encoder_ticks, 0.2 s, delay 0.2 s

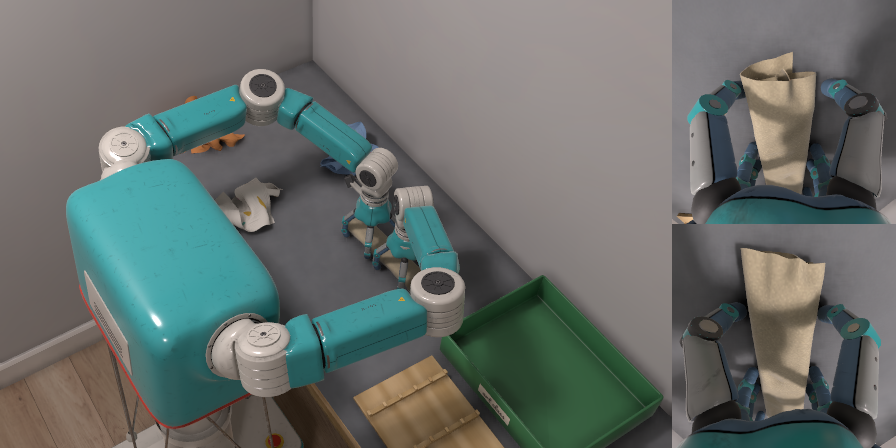R joints 90 34 -84 82 -87 78 108, 504 -87 12, -2 1 -100, -74 67 2, 98, tips 0 -58 122, 54 0 123, 0 54 123, -56 0 123. L joints 96 25 -90 75 -82 75 116, 499 28 12, -2 -1 -100, 68 74 -2, 98, tips 0 57 123, 54 0 123, 0 -54 123, -57 0 123. Torso joints 315. Base. Camera -270 -937 1484, 37 53 -76, 83 -55 2
3075,2435,1092,2986,1060,2940,3275,98,0,-58,122,54,0,123,0,54,123,-56,0,123,3140,2331,1029,2907,1119,2900,3364,98,0,57,123,54,0,123,0,-54,123,-57,0,123,315,0,0,2048

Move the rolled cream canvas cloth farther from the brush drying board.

3071,2433,1092,2980,1066,2940,3269,70,0,-46,123,34,0,123,0,35,123,-37,0,123,3137,2329,1029,2902,1124,2900,3358,70,0,46,123,35,0,124,0,-35,123,-39,0,123,314,0,0,2048
